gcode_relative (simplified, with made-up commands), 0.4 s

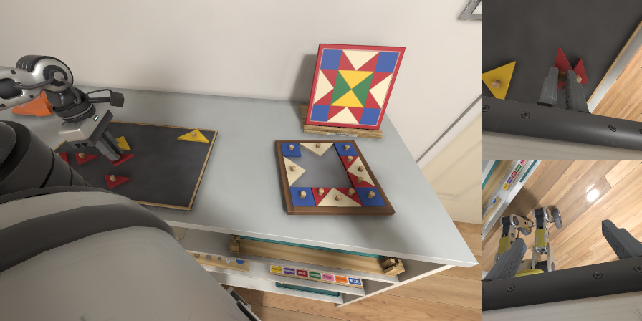R 274 -296 1059, 0 0 -100, 0 -100 0, 110. L 176 534 880, 9 -9 -99, -73 -68 0, 12. Base. Head 39 47. Camera 102 50 1246, 53 43 -74, 63 -78 0

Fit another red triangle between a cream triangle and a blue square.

T2 G91 G1 X78.1 Y-77.9 Z-0.1 A0.1 B0.0 C7.9 S0.5
